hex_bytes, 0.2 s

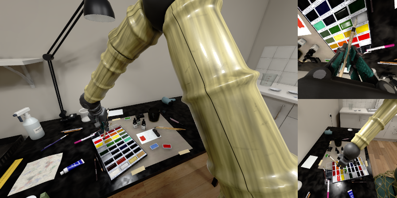R -275 428 534, 0 94 35, -100 0 -2, 10. Base. Camera 561, 0 42 91, 100 0 0

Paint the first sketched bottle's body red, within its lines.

9288537BB800800800FFA800800800
